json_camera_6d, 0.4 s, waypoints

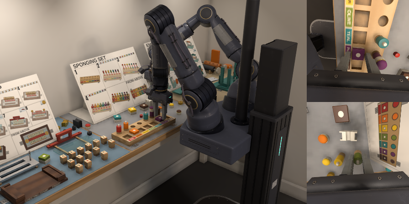R 7 -45 2081, 0 92 40, -69 -29 66, 21. L 31 61 1841, -1 92 40, -75 -26 60, 39. Base. Camera 840, 1 -92 -40
{"right": {"position": [0.007, -0.045, 2.081], "rotation": [-0.725, 0.272, -0.633, -0.689, -0.292, 0.664], "gripper": 0.021}, "left": {"position": [0.031, 0.061, 1.841], "rotation": [-0.660, 0.294, -0.691, -0.751, -0.265, 0.605], "gripper": 0.039}, "base": [0.000, 0.000, 0.000]}

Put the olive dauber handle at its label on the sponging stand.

{"right": {"position": [0.002, -0.101, 2.034], "rotation": [-0.724, 0.272, -0.633, -0.689, -0.294, 0.662], "gripper": 0.000}, "left": {"position": [0.002, 0.002, 1.812], "rotation": [-0.650, 0.295, -0.700, -0.760, -0.263, 0.595], "gripper": 0.039}, "base": [0.000, 0.000, 0.000]}
